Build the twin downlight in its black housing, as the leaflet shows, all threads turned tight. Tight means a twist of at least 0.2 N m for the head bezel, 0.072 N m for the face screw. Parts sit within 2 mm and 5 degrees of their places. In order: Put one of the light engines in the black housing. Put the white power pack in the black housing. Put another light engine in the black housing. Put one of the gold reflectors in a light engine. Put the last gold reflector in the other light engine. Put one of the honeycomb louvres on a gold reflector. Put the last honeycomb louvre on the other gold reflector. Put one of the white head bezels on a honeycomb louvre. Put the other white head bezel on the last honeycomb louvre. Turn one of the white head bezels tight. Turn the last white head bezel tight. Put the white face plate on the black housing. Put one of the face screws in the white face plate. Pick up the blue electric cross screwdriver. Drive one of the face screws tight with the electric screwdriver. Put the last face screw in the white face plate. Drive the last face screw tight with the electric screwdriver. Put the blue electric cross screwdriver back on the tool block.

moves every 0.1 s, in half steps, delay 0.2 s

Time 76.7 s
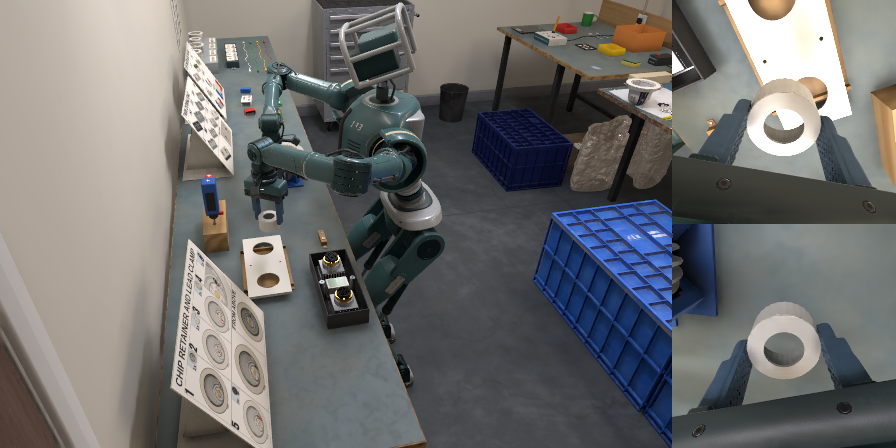C535 R447723631500600500557500418058e448655705 L452705547501600500408500539059e507641498

hold
B499502503
B498506510
B496513520
L500500497501500501500 B493520530
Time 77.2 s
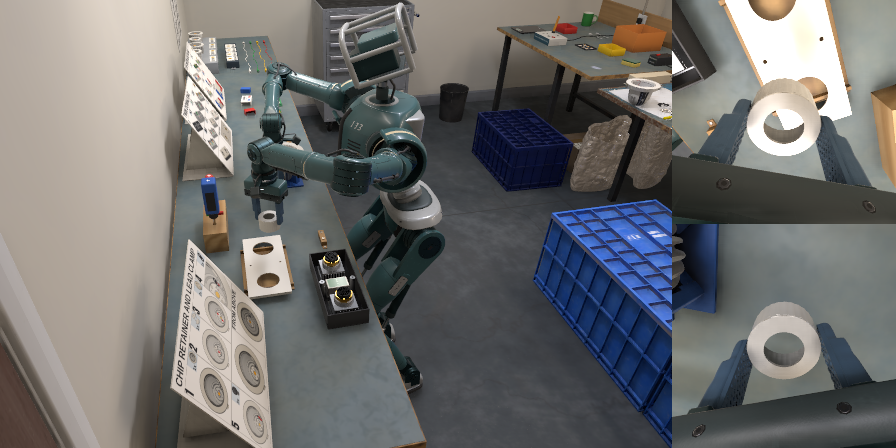C535 R447723631500600500561500420058e448655705 L452705547501600500408501538059e508641497

B491526539
B489530545
B488532549
B488532550
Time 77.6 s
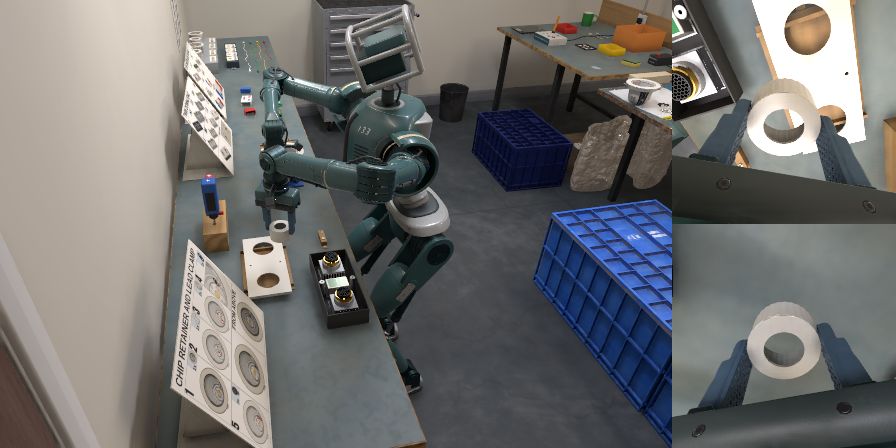C535 R451723616500600500567500426058e445655689 L463705532500600500405500530059e523641487

B488531549
R500500500 B489529546
B491526540
B493521532
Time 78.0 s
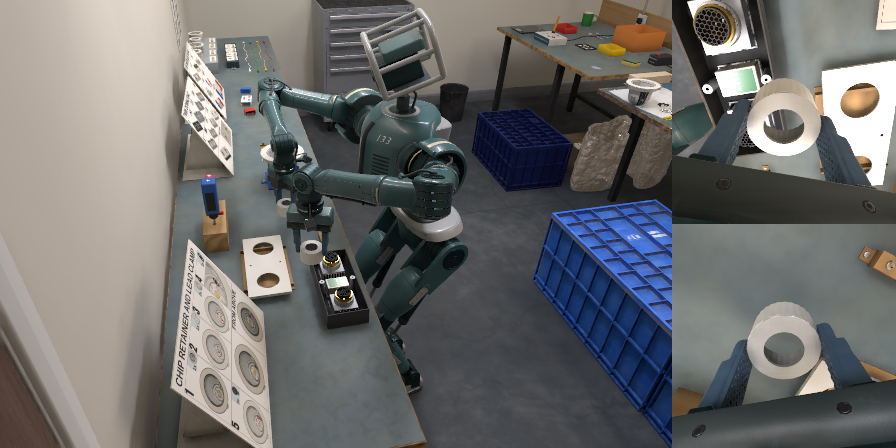C535 R462723589500600500578500437058e444655661 L486705508500600501401500516059e552641474

L499500501499500499500 B495515522
B498507512
hold
hold
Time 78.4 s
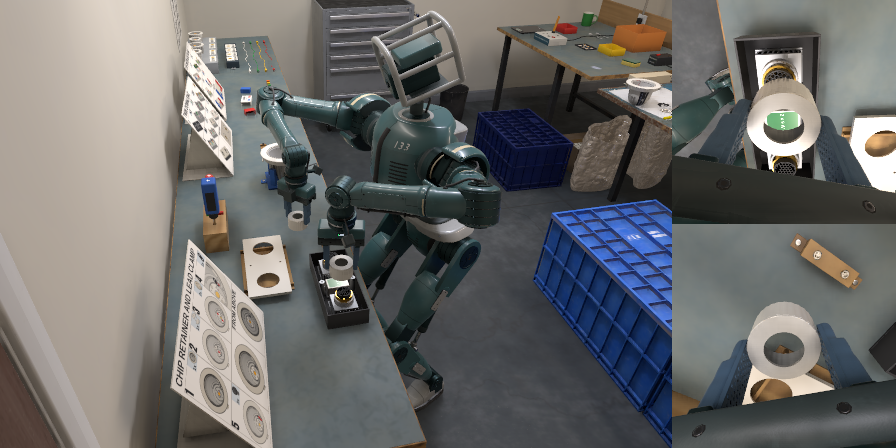C535 R471723572499600500584501445058e446655643 L503705494500600500400500505059e573641467

hold
hold
hold
hold
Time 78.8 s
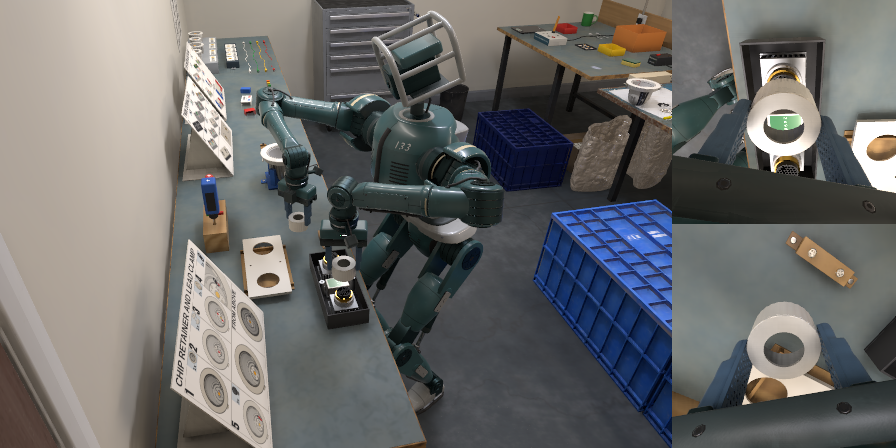C535 R471723572500600500584500446058e446655642 L504705494500600500400500505059e573641467

L500528500
L501558501
L501566501
L501554501
